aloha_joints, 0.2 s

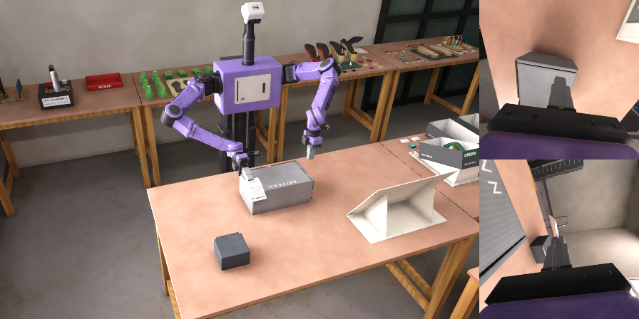R joints 80 51 68 112 -42 75 3, 622 -193 201, 99 1 -15, 15 0 99, 0. L joints 117 19 51 77 99 83 109, 581 122 232, 0 0 -100, 100 1 0, 0. Torso joints 795. Base. Camera 1936 -707 1255, -78 28 -56, 33 95 1
[2.034, 0.339, 0.890, 1.341, 1.731, 1.451, 1.904, 0.00, 1.389, 0.898, 1.190, 1.949, -0.730, 1.311, 0.044, 0.00, 0.795, 0.000, 0.000, 0.000]

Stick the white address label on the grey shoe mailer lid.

[2.036, 0.340, 0.890, 1.341, 1.731, 1.453, 1.903, 0.00, 1.376, 0.793, 1.194, 2.078, -0.760, 1.580, -0.121, 0.00, 0.794, 0.000, 0.000, 0.000]
